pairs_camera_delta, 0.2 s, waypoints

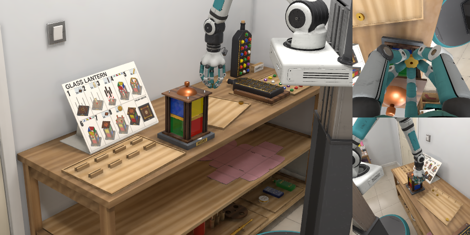R 154 -143 2298, -1 92 40, 3 40 -92, 19, tips 0 -18 146, 17 -6 146, 10 15 146, -10 14 145, -16 -6 145. Base. Camera 988, 1 -92 -39

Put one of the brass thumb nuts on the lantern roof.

position x=-17 y=-9 z=-41 rotation rx=-0.3 ry=-17.3 rz=-7.3 grip=-15 thumb thumb_x=+0 thumb_y=+7 thumb_z=-4 index index_x=-9 index_y=+3 index_z=-5 middle middle_x=-5 middle_y=-10 middle_z=-6 ring ring_x=+5 ring_y=-7 ring_z=-5 little little_x=+9 little_y=+4 little_z=-5 | base forward=+0 left=+0 turn_left=+0.0
